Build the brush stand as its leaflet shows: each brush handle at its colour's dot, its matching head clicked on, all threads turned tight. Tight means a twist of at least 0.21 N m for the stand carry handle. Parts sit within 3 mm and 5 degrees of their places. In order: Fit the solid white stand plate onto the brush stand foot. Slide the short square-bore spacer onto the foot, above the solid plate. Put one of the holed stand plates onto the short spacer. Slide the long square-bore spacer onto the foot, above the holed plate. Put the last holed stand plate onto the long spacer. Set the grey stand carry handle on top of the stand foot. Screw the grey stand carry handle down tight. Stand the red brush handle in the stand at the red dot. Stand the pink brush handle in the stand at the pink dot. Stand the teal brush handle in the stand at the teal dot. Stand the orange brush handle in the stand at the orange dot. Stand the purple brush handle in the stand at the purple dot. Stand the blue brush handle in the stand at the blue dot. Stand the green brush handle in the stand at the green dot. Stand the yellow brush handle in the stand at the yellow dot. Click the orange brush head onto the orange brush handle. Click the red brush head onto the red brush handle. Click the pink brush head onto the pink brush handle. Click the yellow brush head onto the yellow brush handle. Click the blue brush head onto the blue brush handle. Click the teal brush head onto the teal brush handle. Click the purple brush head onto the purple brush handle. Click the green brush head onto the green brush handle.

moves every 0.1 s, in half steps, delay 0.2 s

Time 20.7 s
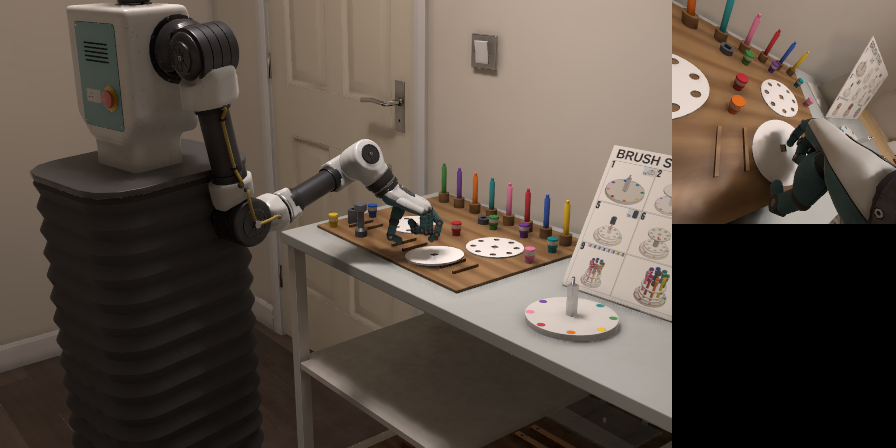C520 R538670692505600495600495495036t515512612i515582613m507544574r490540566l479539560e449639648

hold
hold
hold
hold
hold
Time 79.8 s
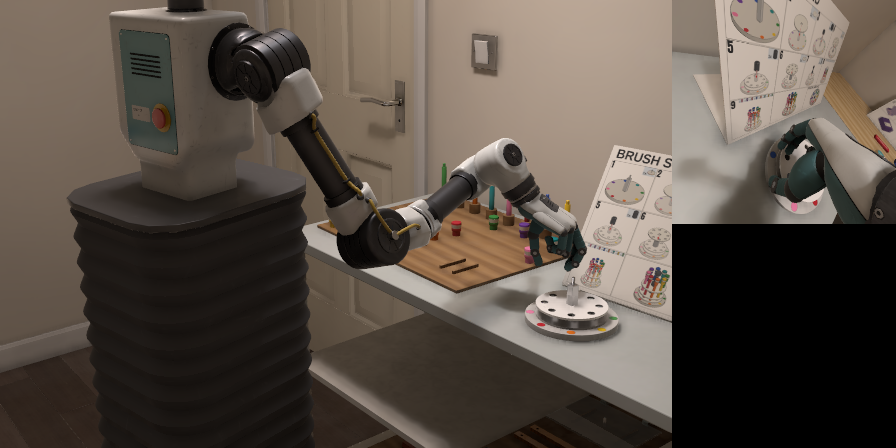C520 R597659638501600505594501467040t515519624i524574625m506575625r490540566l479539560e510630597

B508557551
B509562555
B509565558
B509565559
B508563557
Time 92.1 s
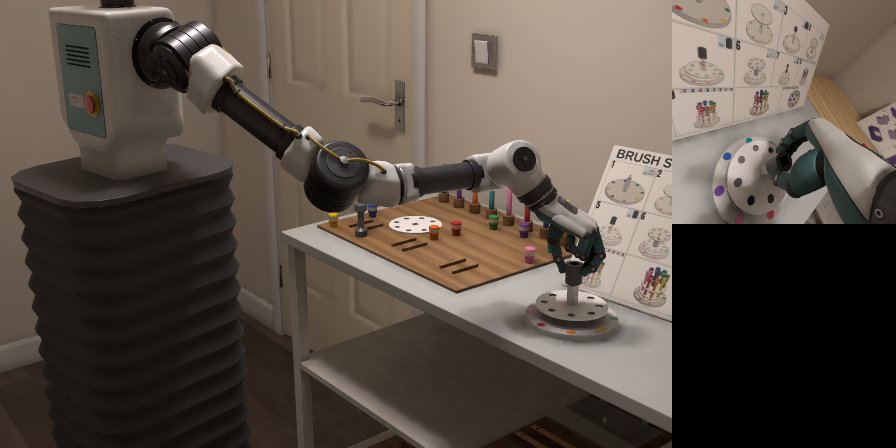C520 R604654607504600502596497471022t515528624i523565625m507565625r490543556l478542550e497605601

R497506500
R497502500
hold
hold
hold
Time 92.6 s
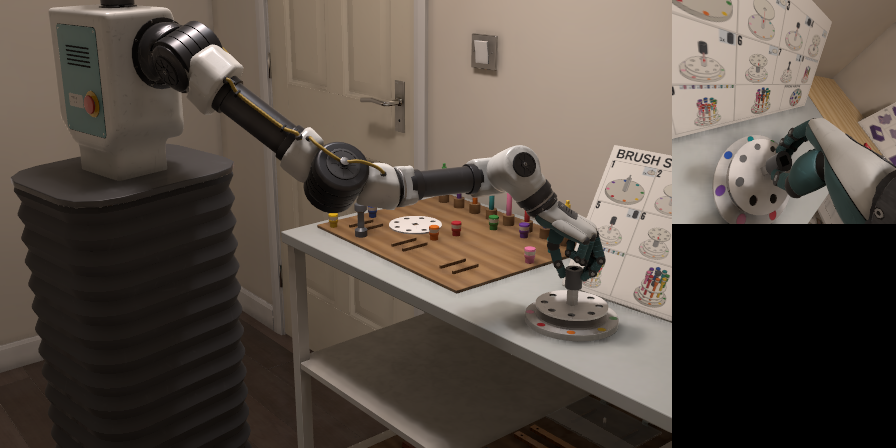C520 R604656607504600502596497471022t515528624i523565625m507565625r490543556l478542550e497606602

hold
R494494500
hold
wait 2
R497512500
R497530500499502501500
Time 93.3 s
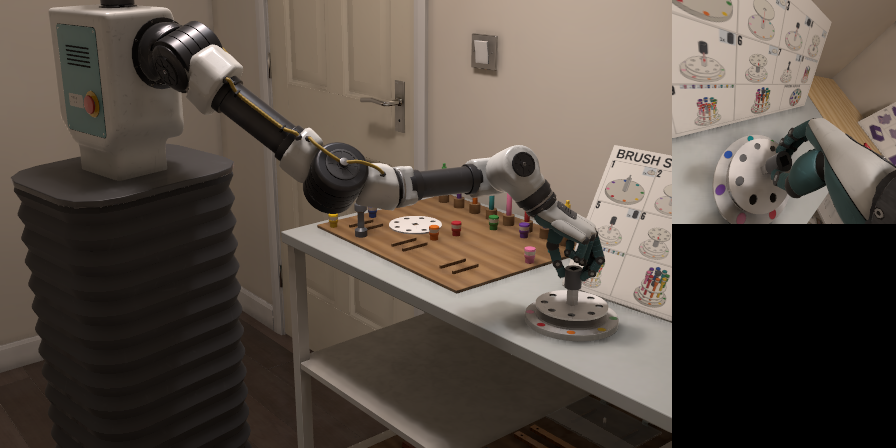C520 R603655607504600502596497471022t515528624i523565625m507565625r490543556l478542550e497606601

R497536503
R497532503
R496516501
hold
hold
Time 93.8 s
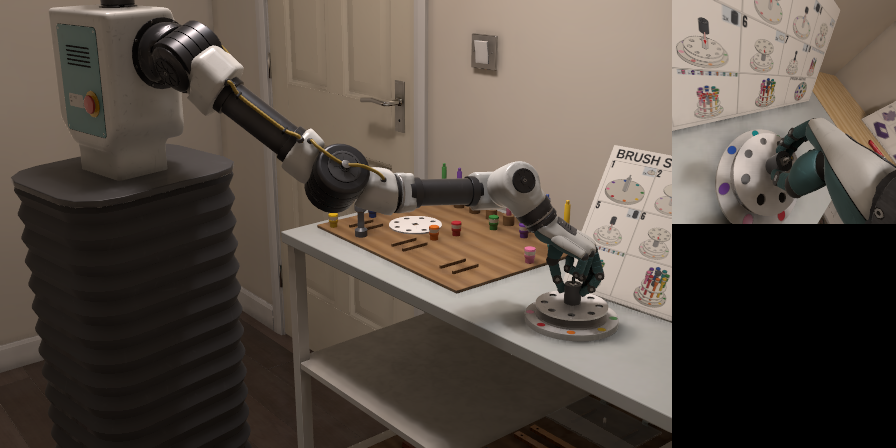C520 R604664607503600501595497470022t515528624i523565625m507565625r490543556l478542550e497608607

R497496500t501515496i499491497m499494498
Rt500505499i500497499m500498499
Rt500499500i500501500m500501500
Rt500497500i500503500m501503500
Rt500495500i499505500m500505500
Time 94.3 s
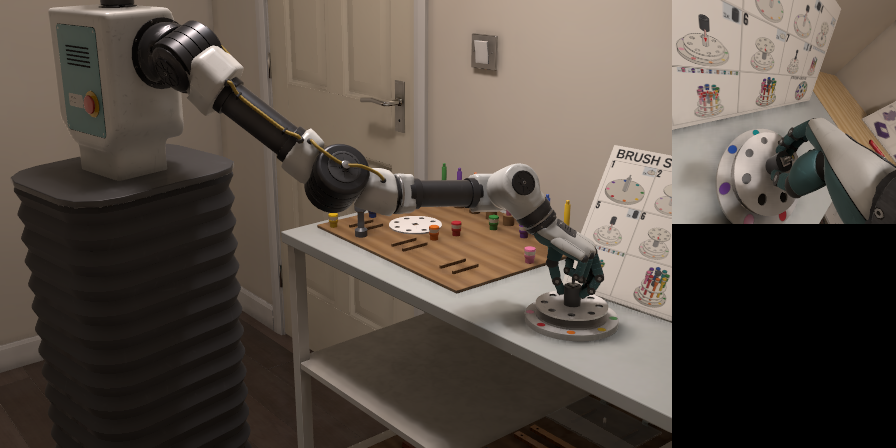C520 R604664607503600501595497470024t515527624i524566625m506566625r490543556l478542550e498608607

R494494500t500495500i500506500m500506500r500498504l500499504
R496484501i500504500m500504500r500499504l500499503
R497474500m500501500r500498507l501498506
R497466500l500499502
R494466500r500500504l500500502
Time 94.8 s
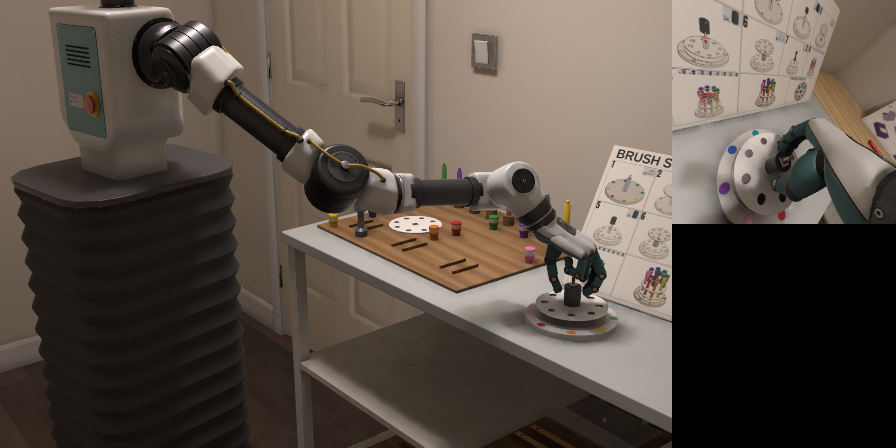C520 R604662607503600501595497470035t515522624i524572625m507572625r490541560l478540554e497608606

R496476499r500500502l500500502
Rr500500502
Rr500500502
Rr500500502l501500502
hold
Rt500497501i500505501m499496498
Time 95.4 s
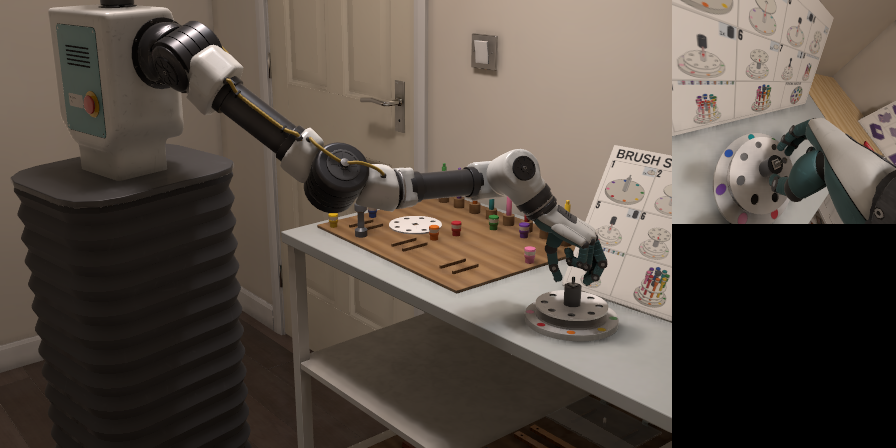C520 R603657607503600501595497470035t515521624i524572625m507572625r490541566l478540558e497607603

Rt499487502i497516502m498484488
Rt500475501i496527501m499473468
Rt500472498i494527498m500478459
Rt501479497i494517496m501489465l500499500
Rm501497484
Rm501499494
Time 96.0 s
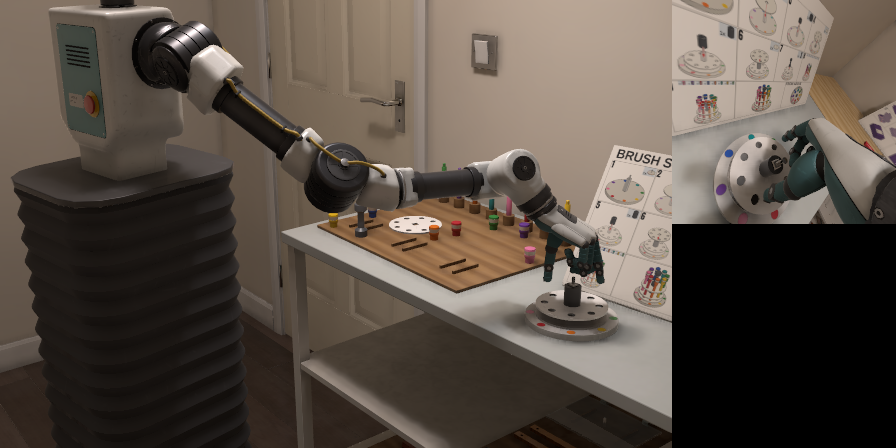C520 R603657607503600501595497470063t515495625i519601626m505544587r490541566l479540559e497607603

Rm500500497
Rm500501497
hold
R496494501t500506501i500494501
R489496520500498500500t500516501i500483499
R479498544500494500500t500516498i500484497
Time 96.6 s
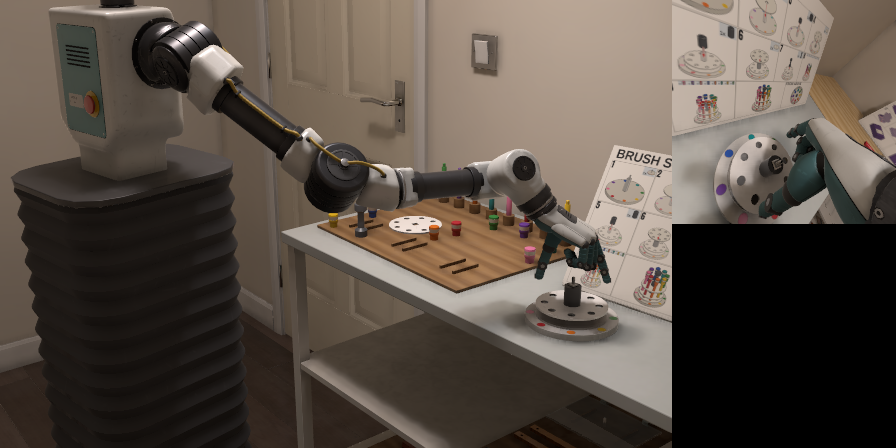C520 R603657607503600501595497470070t516489623i515604624m506544575r490541566l479539559e497607603

R466500568500490500500t500513494i500486490
R459500586499488501500t500509490i500494492
R455502596499486501500t499504494i499496492
R456502597500486500500t499504492i499498495
R456502597500484500500t500505498i500496499m500500499r500500499
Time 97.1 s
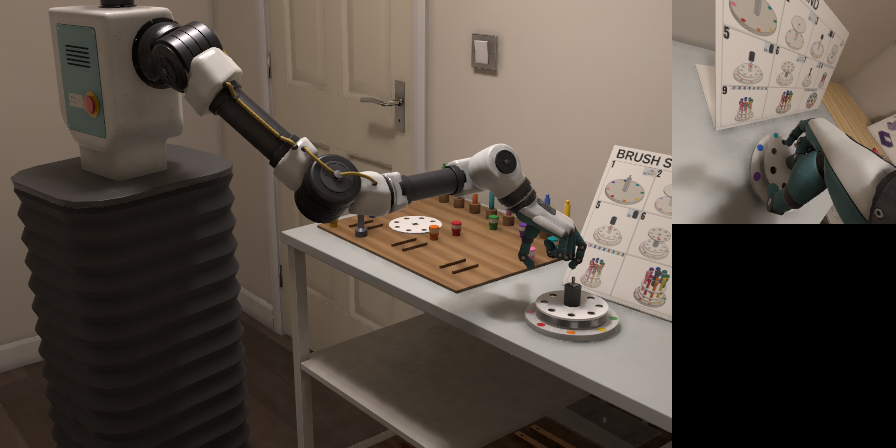C520 R595658627503600501598498479039t516510616i515583615m506544575r490541566l479539559e492613606

R456502595500484500500t500501497i500499499m500500499r500499500
R456502595500486500500t500500498m500499500
R456502597499486501500i500501499
R456500597499486501500t500500499
R456502595501486501500
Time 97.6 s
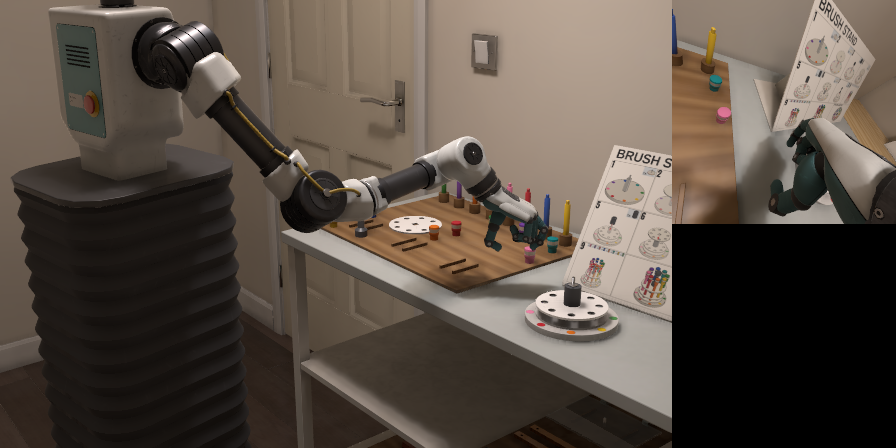C520 R584660653502600501600498493035t515512611i515581612m506543574r490540566l479539559e486622619

R457502596501486501500m500501500
R456502595500486500500
R455502596500484500500
R456502595500484500500
R457502593499486501500
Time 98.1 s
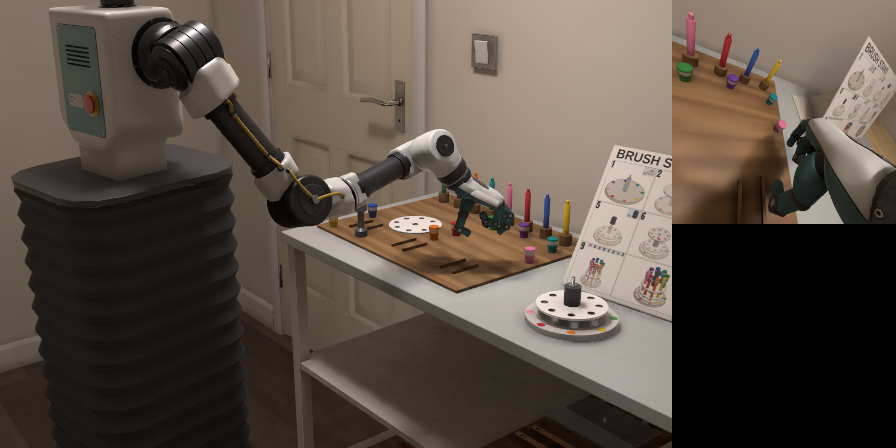C520 R573661680502600501600498506035t515512611i515581612m506544574r490540566l479539559e479627638

R457500596499486501500
R457500596500486500500
R455502596500486500500
R455502596500486500500
R456502595500486500500
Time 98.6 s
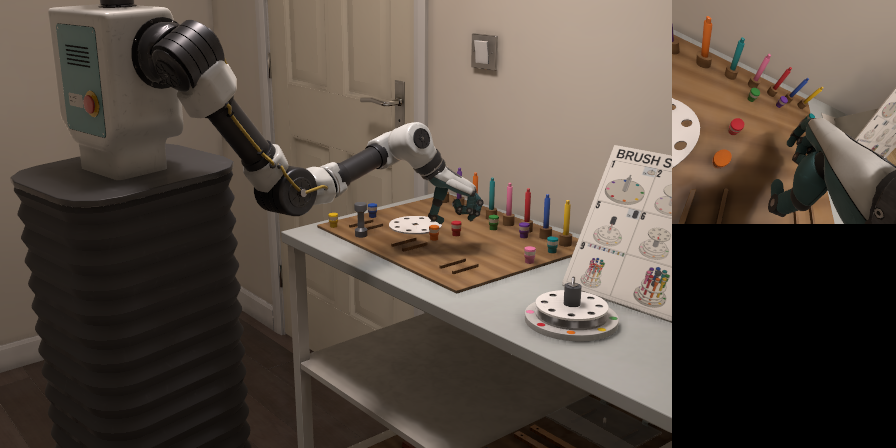C520 R562663706501600500598499520035t515512611i515581612m506544574r490540566l479539559e471625657

R455502596501486501500
R457504593501486501500
R462520581500488500500
R470540564500490500500
R482548535
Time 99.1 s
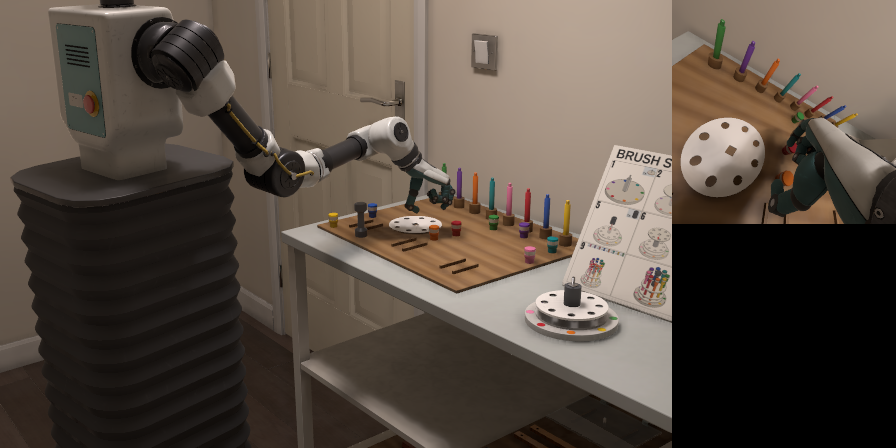C520 R551666732500600500595500532035t515512611i515581612m506544574r490540566l479539559e466619672

R493542513501498499500
R497526500
hold
hold
hold
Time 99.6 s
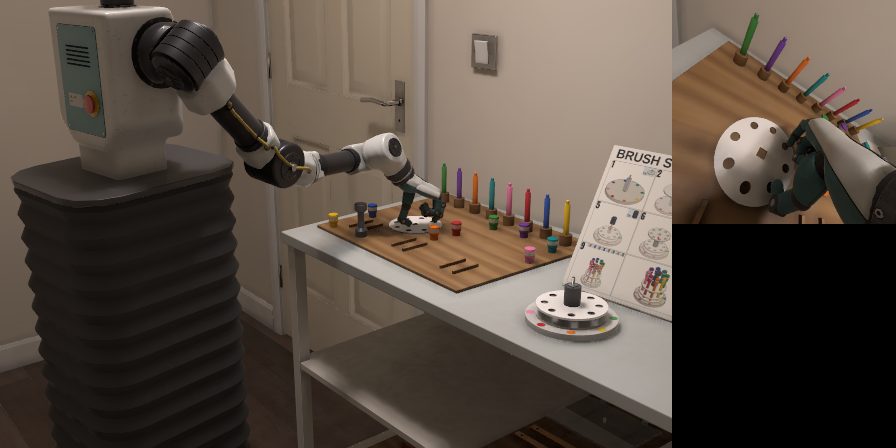C520 R549675736500600500594500535035t515512611i515581612m506544574r490540566l479539559e467617675

hold
hold
hold
R499498499
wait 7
R497504500500498500500
R497510500
R497512500500498500500
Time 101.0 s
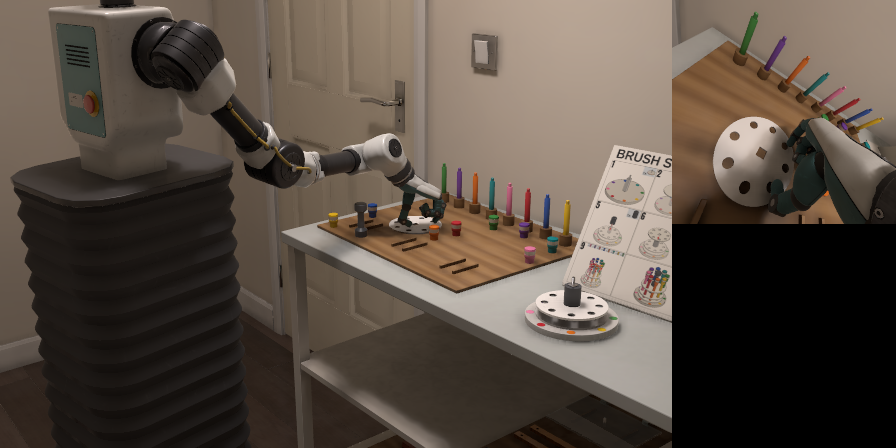C520 R549676736500600500594500535035t515512611i515581612m506544574r490540566l479539559e467617674

R497508500
R496504499500498500500
hold
R497500500
hold
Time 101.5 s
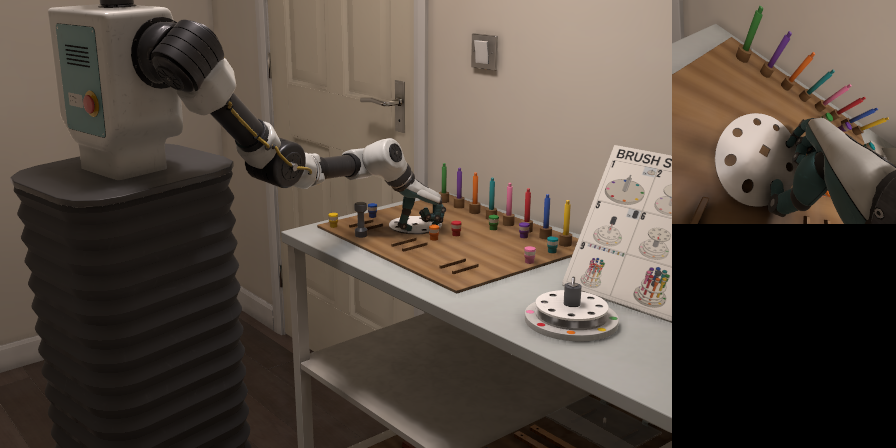C520 R549678736500600500593500537035t515512611i515581612m506544574r490540566l479539559e467617674

Rt501505496i501495496
R497502500
R497502500
R497500500t500503500i501495499
R497502500t500512499i502486496m500500497r500500498l500501498
Rt501522496i504477492r500500497l501500497
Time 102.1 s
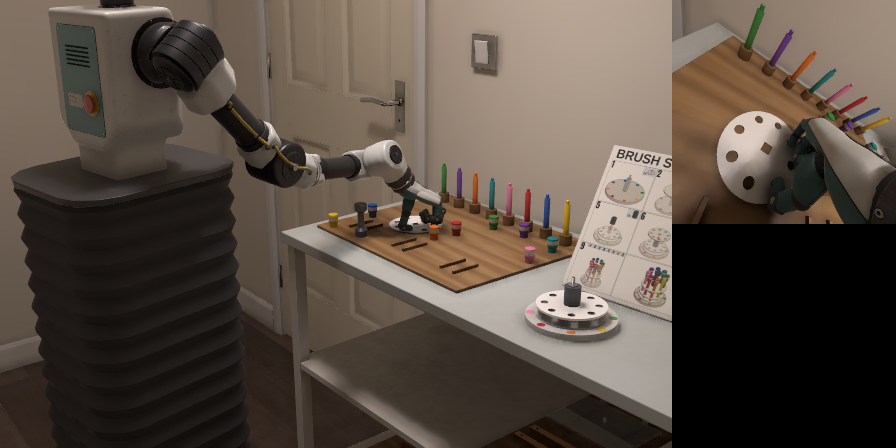C520 R549679736500600500593500537031t516515608i516580609m506544574r490540566l479539559e467617674

Rt501526494i504476490m500500497r500500497l501501497
Rt502526493m500500497r500500497l501501498
R497500497i504476489m500500497r500500497l501501498
R497492497m500500497r500500497l500500498
R496482499m500500497r500500497l500500498
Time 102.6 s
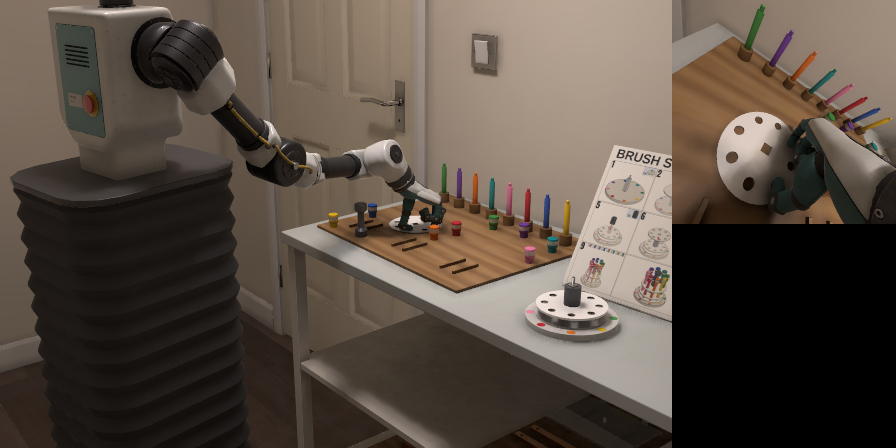C520 R549679736499600500593501537031t516515609i516579609m506544570r490540563l479540556e468616675

R497472500
R497470500t502526491i504477490m500500497r500501497l500501498
R497482500
R497492500m500500497l500501498
hold
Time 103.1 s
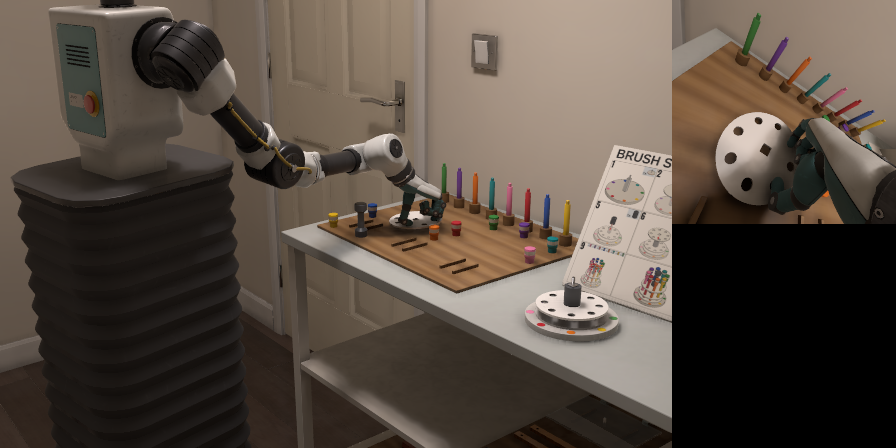C520 R549674736500600500593500537031t516515610i516578608m506544566r490540558l479541553e466617674

Rm500501498r500501499l500501499
R497492500
R497468497
R500446489500504500500r500501499
R514444458500514500500
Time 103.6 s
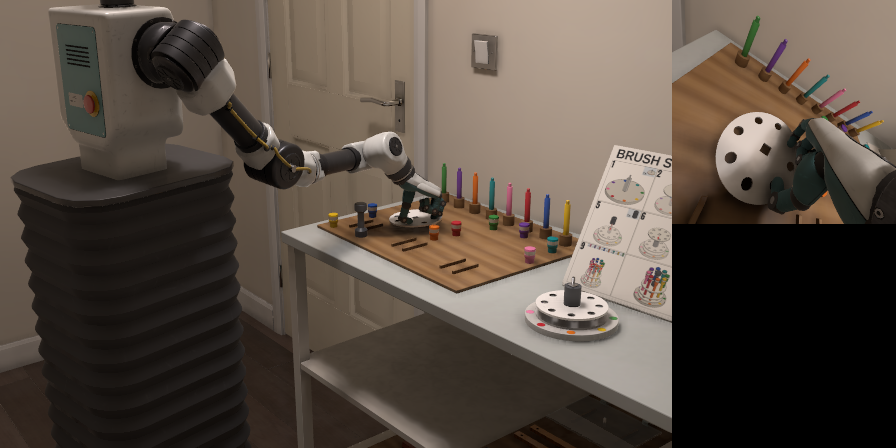C520 R549673736500600500593500537031t516515610i516578608m506545563r490541557l478542551e466618674

R526456424500522500500
R534472404501528501500
R534482401501530501500
R534486398500532500500
R534486398500532500500
